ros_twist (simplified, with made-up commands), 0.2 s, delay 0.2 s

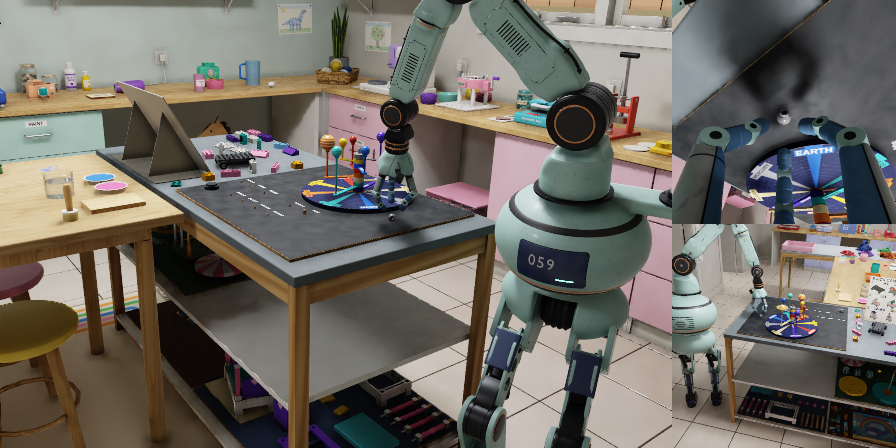R -71 -446 817, -15 -9 -98, 8 -99 8, 39, tips 0 -28 147, 24 14 146, -23 14 147. Base. Camera 1372 286 1331, -80 -50 -34, -54 84 2

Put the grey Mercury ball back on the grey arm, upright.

twist: {linear: {x: -0.009, y: -0.007, z: -0.044}, angular: {x: 0.00, y: 0.00, z: 0.00}}
gripper: {position: 0.039}
thumb: {thumb_x: 0.000, thumb_y: 0.000, thumb_z: 0.000}
index: {index_x: 0.000, index_y: 0.000, index_z: 0.000}
middle: {middle_x: 0.000, middle_y: 0.000, middle_z: 0.000}
cmd_vel: {linear: {x: 0.000, y: 0.000}, angular: {z: 0.00}}
